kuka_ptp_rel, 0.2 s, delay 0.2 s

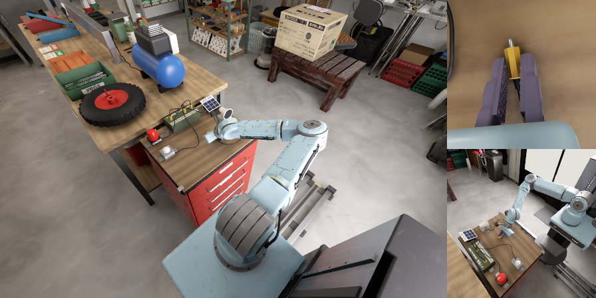R joints 88 93 71 115 57 -43 60, 535 -286 761, 71 1 -71, 1 -100 -1, 13. Torso joints 514. Camera -5 133 1495, 45 -42 -79, -68 -73 0

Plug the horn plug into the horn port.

PTP_REL {A1 -1.23, A2 -6.40, A3 -1.29, A4 0.53, A5 0.56, A6 3.86, A7 -11.04}
GRIP(0.0)
SET_torso({t1 -2.0})
